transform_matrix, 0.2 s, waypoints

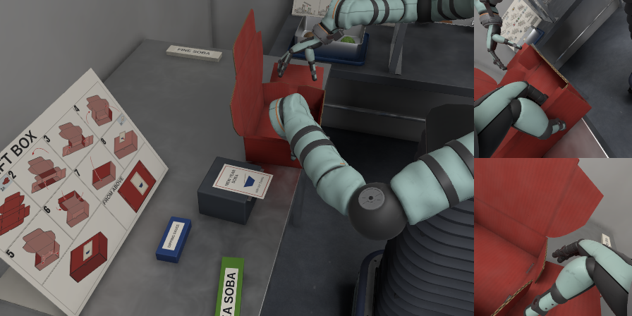R 526 -210 888, -2 38 -93, 100 6 0, 81, tips 13 -9 104, 18 87 105, 3 88 105. L 476 71 840, 1 4 -100, -7 100 4, 3, tips 12 -29 104, 18 -44 105, 1 -44 104. Base. Camera 366 887 1556, 22 -71 -67, -96 -29 -1
right matrix: -0.051 0.998 -0.023 0.526 0.924 0.055 0.378 -0.210 0.378 -0.002 -0.926 0.888; gripper: 0.081; thumb: 0.013 -0.009 0.104; index: 0.018 0.087 0.105; middle: 0.003 0.088 0.105
left matrix: -0.998 -0.065 0.014 0.476 -0.065 0.997 0.040 0.071 -0.017 0.039 -0.999 0.840; gripper: 0.003; thumb: 0.012 -0.029 0.104; index: 0.018 -0.044 0.105; middle: 0.001 -0.044 0.104
base: 0.000 0.000 0.000

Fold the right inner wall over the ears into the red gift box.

right matrix: -0.058 0.998 -0.027 0.528 0.924 0.064 0.378 -0.203 0.379 -0.003 -0.925 0.864; thumb: 0.014 -0.010 0.104
left matrix: -0.998 -0.066 0.015 0.476 -0.066 0.997 0.040 0.071 -0.017 0.039 -0.999 0.840; gripper: 0.000; thumb: 0.017 -0.067 0.081; index: 0.016 -0.019 0.089; middle: 0.004 -0.033 0.097
